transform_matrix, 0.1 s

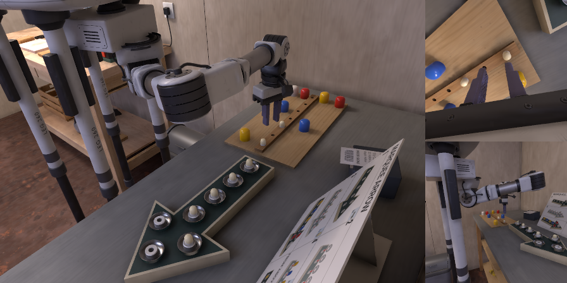R 586 141 111, -1 0 -100, -53 -85 1, 30. Base. Camera 831 -654 597, -42 72 -56, 89 46 -7
matrix: 0.847 -0.531 -0.009 0.586 -0.531 -0.847 -0.004 0.141 -0.005 0.008 -1.000 0.111; gripper: 0.030
base: 0.000 0.000 0.000

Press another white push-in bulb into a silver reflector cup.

matrix: 0.848 -0.530 -0.001 0.588 -0.530 -0.848 0.001 0.199 -0.002 0.000 -1.000 0.106
